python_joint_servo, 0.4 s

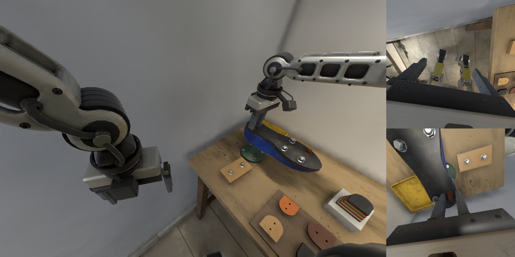R joints 113 60 -119 99 -80 80 18, 447 -324 164, -1 0 -100, -30 95 0, 24. L joints 153 3 -139 133 -37 33 -111, 271 68 182, 0 0 -100, 0 -100 0, 110. Torso joints 411. Base. Camera 122 -18 491, 72 -15 -67, -21 -98 0
right.servo_j([1.969, 1.048, -2.071, 1.725, -1.393, 1.398, 0.307])
right.gripper.move(0.024)
left.servo_j([2.672, 0.046, -2.430, 2.321, -0.643, 0.576, -1.937])
left.gripper.move(0.110)
torso.move(0.411)
base.move(0.000, 0.000, 0.000)

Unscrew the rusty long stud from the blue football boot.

right.servo_j([2.002, 1.040, -2.117, 1.729, -1.382, 1.376, 1.283])
left.servo_j([2.671, 0.044, -2.431, 2.322, -0.645, 0.573, -1.936])
